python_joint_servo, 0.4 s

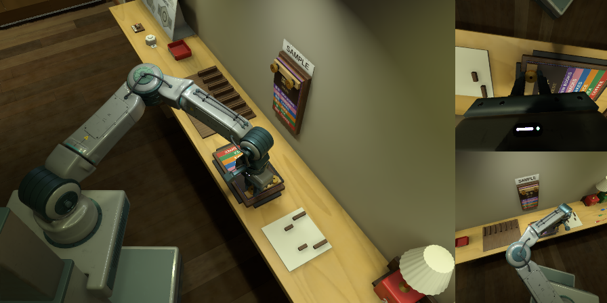R joints 32 74 -83 97 75 82 101, 174 -523 47, 0 1 -100, 75 67 1, 24. Torso joints 471. Base. Camera -406 -466 984, 61 2 -79, 1 -100 -1
arm.servo_j([0.550, 1.299, -1.456, 1.698, 1.310, 1.434, 1.770])
arm.gripper.move(0.024)
torso.move(0.471)
base.move(0.000, 0.000, 0.000)

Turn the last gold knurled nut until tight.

arm.servo_j([0.540, 1.362, -1.518, 1.701, 1.363, 1.497, 2.673])
arm.gripper.move(0.000)
